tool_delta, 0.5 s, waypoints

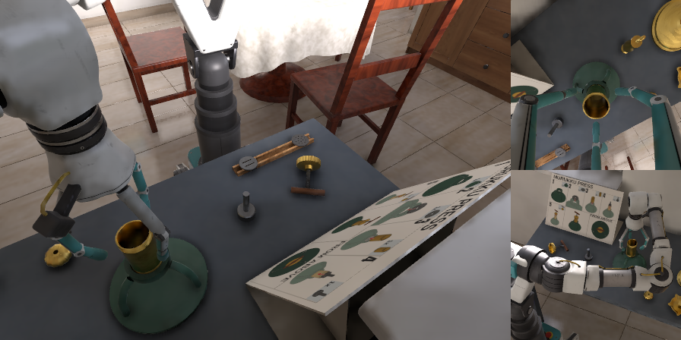R -170 393 216, 0 100 0, -86 0 51, 85, tips 0 -49 200, 42 24 200, -42 25 200. Camera 560, 1 74 67, 100 -2 0

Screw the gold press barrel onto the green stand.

R497502501515454571501t500500500i500500500m500500500
